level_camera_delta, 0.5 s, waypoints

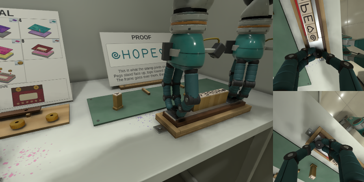R 268 143 341, 1 100 0, -38 1 -92, 16, tips 0 -17 145, 12 16 146, -12 16 146. L 89 143 258, 0 100 0, 17 0 -99, 16, tips 0 17 145, 12 -16 146, -12 -16 146. Base. Camera 990, 0 38 92, 100 0 0

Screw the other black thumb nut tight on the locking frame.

R500496500499451500509t500495500i500504500m500504500 L500498500500466500510t500505500i500494500m500496500 B500500500
